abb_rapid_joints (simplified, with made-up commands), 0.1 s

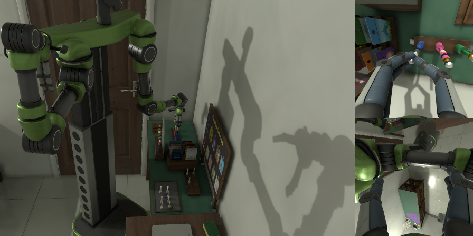R joints 58 78 109 4 108 -3, 188 -404 1703, -23 36 -90, 56 -71 -42, 126, tips 0 -75 146, 12 74 147, -12 74 147. L joints 81 1 82 -20 -67 -128, 134 608 891, 15 -20 -97, -59 77 -25, 0, tips 0 8 144, 12 -7 146, -12 -10 147. Torso joints 832. Base. Camera 1021 -940 2165, -42 71 -56, 83 55 9
T_ROB_R: MoveAbsJ [57.9,77.7,109.5,3.9,107.7,-3.4], v10, fine, tool0;
T_ROB_R: g_MoveTo 126.1;
T_ROB_R: Set_thumb [0.0,-74.8,145.6];
T_ROB_R: Set_index [11.5,73.6,146.7];
T_ROB_R: Set_middle [-11.5,73.6,146.7];
T_ROB_L: MoveAbsJ [80.9,1.4,82.2,-19.9,-66.9,-128.1], v10, fine, tool0;
T_ROB_L: g_MoveTo 0.0;
T_ROB_L: Set_thumb [0.0,8.0,144.5];
T_ROB_L: Set_index [11.5,-6.9,145.5];
T_ROB_L: Set_middle [-11.5,-10.1,146.7];
Set_torso [832.0];
Set_base [0.0,0.0,0.0];

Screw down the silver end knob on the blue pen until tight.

T_ROB_L: MoveAbsJ [81.3,1.0,82.6,-9.5,-59.3,-158.6], v500, fine, tool0;
T_ROB_L: Set_thumb [0.0,0.9,141.2];
T_ROB_L: Set_index [11.5,-2.2,143.4];
T_ROB_L: Set_middle [-11.5,-3.8,144.3];
